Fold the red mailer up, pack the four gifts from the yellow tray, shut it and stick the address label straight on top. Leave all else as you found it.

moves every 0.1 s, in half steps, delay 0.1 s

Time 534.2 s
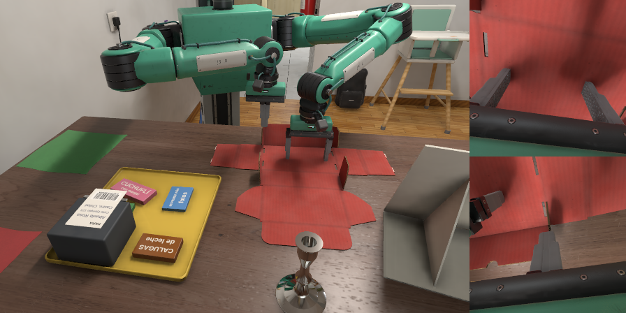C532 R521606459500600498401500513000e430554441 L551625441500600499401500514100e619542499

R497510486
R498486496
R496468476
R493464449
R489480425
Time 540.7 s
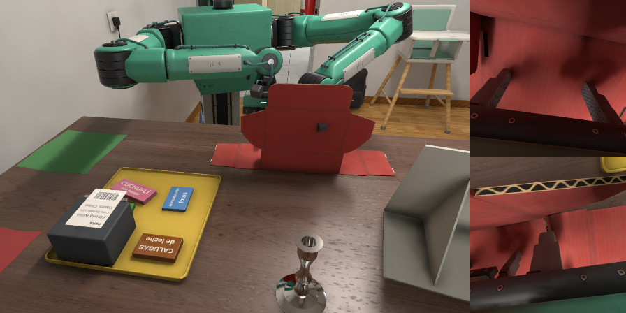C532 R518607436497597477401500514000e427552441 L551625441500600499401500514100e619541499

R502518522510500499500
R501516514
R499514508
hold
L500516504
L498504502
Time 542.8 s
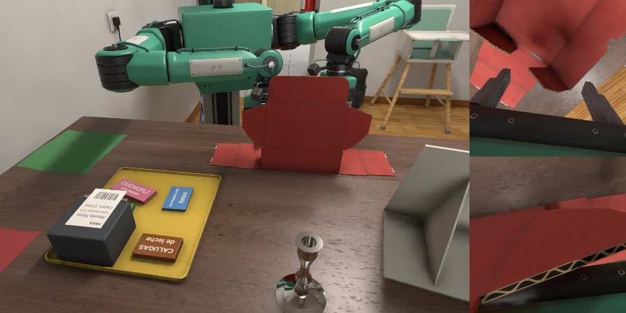C532 R518609440498598482401500514000e427554441 L572601456499599488476511596100e638536528

L521510516495554493500
L515522511498540496500
L508540505500522498500
L500550498
L498534498500502500500
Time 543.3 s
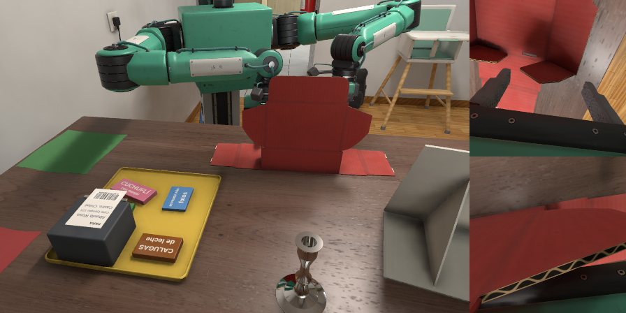C532 R518609440498598482401500514000e427554441 L576608459498599486514514598100e642540534

hold
L498498500
L498498500
hold
hold
L498498502
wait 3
L497490492500500500480
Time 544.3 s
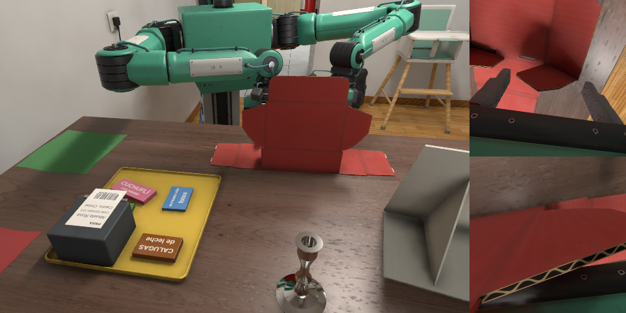C532 R518609440498598482401500514000e427554441 L576610459498599486514514598100e642542533

L494480479
L493480471
L493482465e484484472
L493486463
L493490461
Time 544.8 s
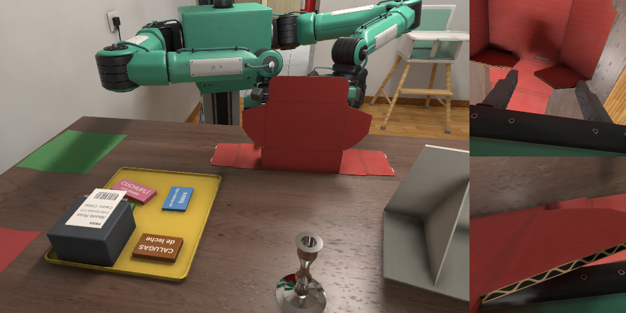C532 R518609440498598482401500514000e427554441 L575606452498599486514514598081e639540529

L493498461
L495504463500498498500
L495512467502500498500
L495516471504500498500
L498520482508500499500
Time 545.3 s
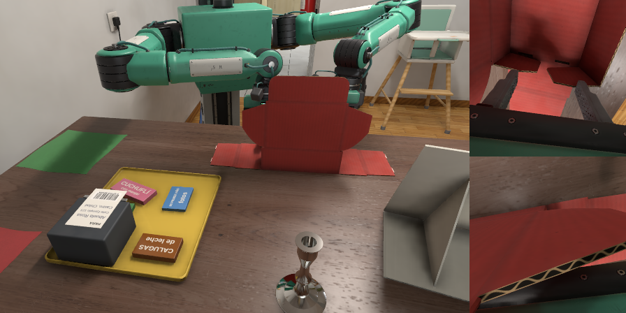C532 R518609440498598482401500514000e427554441 L573606442498599489514511598080e635539520

L497522492510500499500
L498524496512500499500
L500524498512500499500
L500522500506500499500
hold
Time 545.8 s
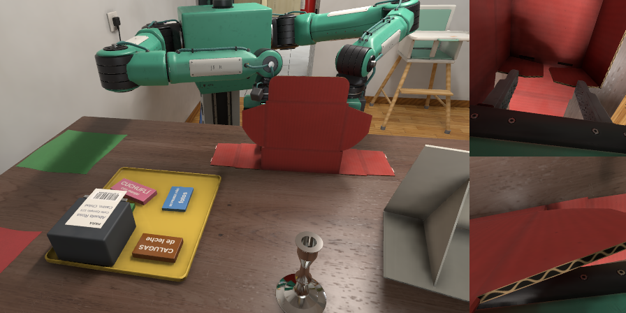C532 R518609440498598482401501514000e427554441 L573608439500600501514500599079e630539513

hold
L501518506
R499512506 L501518506498498500487
R500504504
R498492502 L500516504496500502500
R489470507500500500500
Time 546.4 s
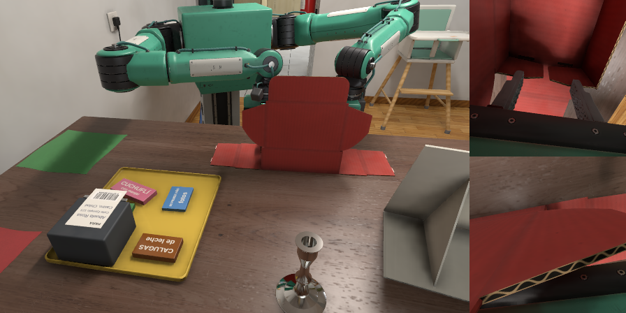C532 R518609440498598482401500514000e427554441 L573609439500600501514499599065e630540512

R479452514496500500500
R468460519502500500500
R462474519508500499500
R458488516514500499500e453498504
R456494518516500497500 Le498498498
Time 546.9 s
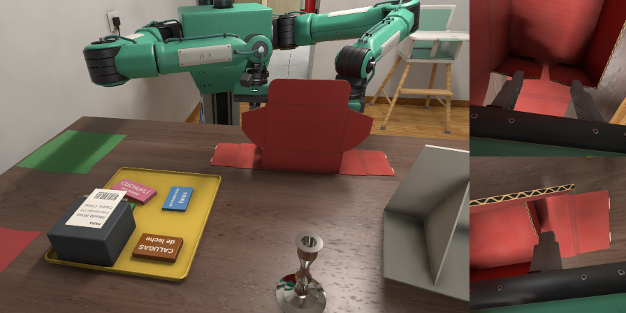C532 R511600444498599485401500514000e421550441 L573608439500600500514500599066e630540513

R456498518514500497500
R456504516512500499500
R457510514512500499500
R457510512510500499500
R457514512
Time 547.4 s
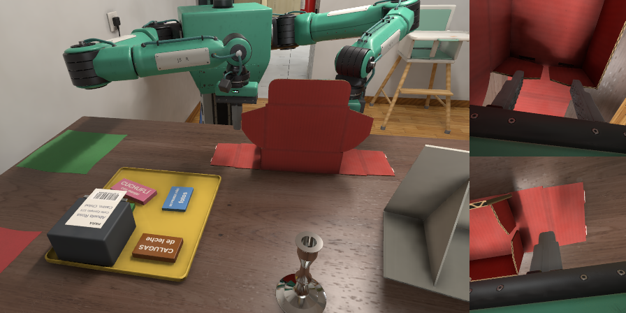C532 R499601447500600498401501514000e408552443 L573608439500600499514501599066e630538513

R459520510502500500500
R461522511502500500500
R463522509
R463522509
R461524509
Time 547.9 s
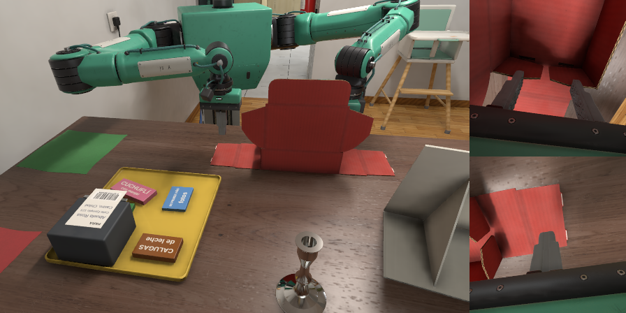C532 R488607450501600500401501514000e396556446 L573608439500600499514501599066e630538513

R461524509
R463524509
R465532509
R471542505
R484552505
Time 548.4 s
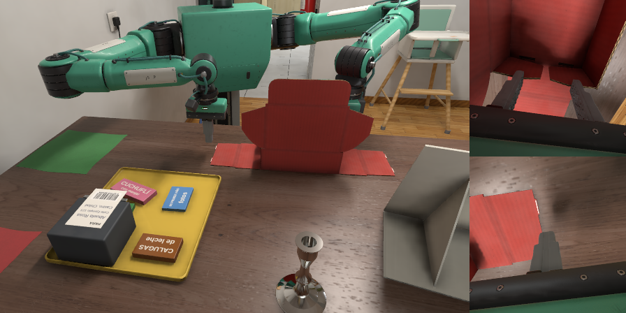C532 R478615452501600500401501514000e386561450 L573608439500600499514501599066e630538513

R494556503
R500542502
R500524500
hold
hold
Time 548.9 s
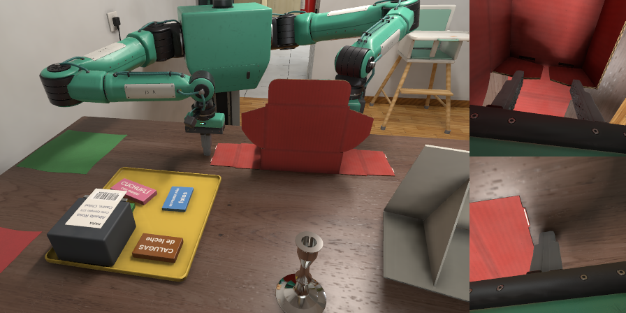C532 R476625452500600500401500514000e384567452 L573608439500600499514501599066e630538513

R510504499
R520504498e519498490
R526504496
R526504498
R518504500
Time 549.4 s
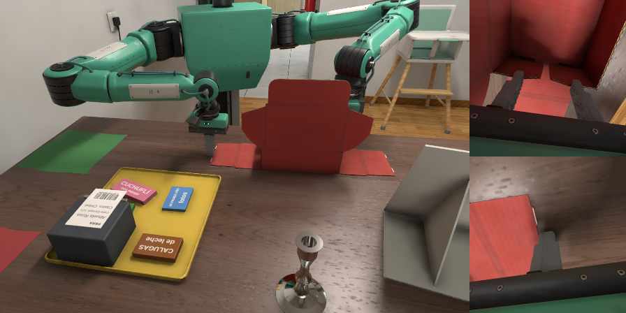C532 R480625452500600500401500514000e387566450 L573608439500600499514501599066e630538513

R514502499500500496500
R512492499497500484500
R510482499497500472500
R508476501495500465500
R508476501495500463500
